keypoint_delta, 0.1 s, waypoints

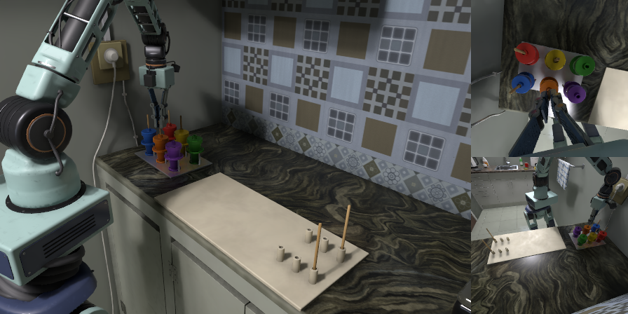R -245 408 1167, 0 100 0, 93 0 -38, 8. Base. Camera 560, 1 42 91, 100 -2 0

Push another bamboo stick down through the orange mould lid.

R500501500491500505511500497 B501500500
